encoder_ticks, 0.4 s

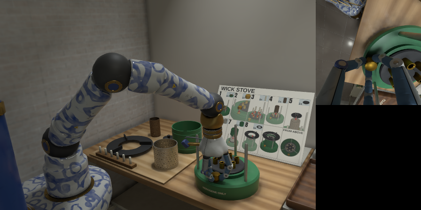R joints -78 -45 -123 100 -42 58 -10, 296 -420 77, 5 -1 -100, 94 -34 5, 22, tips 0 -14 145, 20 7 146, -18 11 146. Torso joints 533. Base. Camera -467 -661 559, 84 48 -27, 48 -88 -7
1158,1531,652,3181,1565,2704,1935,22,0,-14,145,20,7,146,-18,11,146,533,0,0,2048

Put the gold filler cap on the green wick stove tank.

1159,1531,651,3180,1564,2704,1933,30,0,-18,145,23,10,146,-22,14,146,533,0,0,2048
